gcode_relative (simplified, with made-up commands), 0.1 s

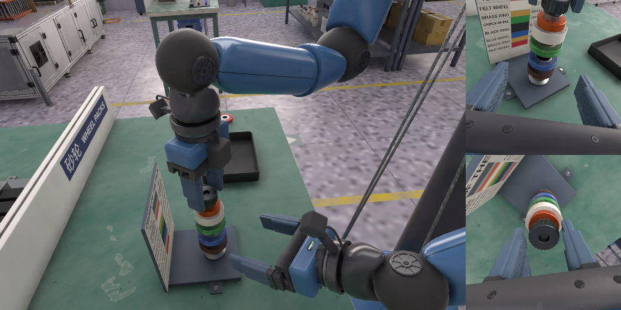R 516 -158 182, 0 0 -100, -87 -49 0, 46. L 475 -73 120, 41 -85 -35, -90 -43 0, 85. Camera 634 171 531, -36 -70 -62, -87 49 -4

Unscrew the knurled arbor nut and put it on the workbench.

T1 G91 G1 X-0.6 Y0.3 Z-0.1 A0.0 B0.0 C-12.0 S45.7
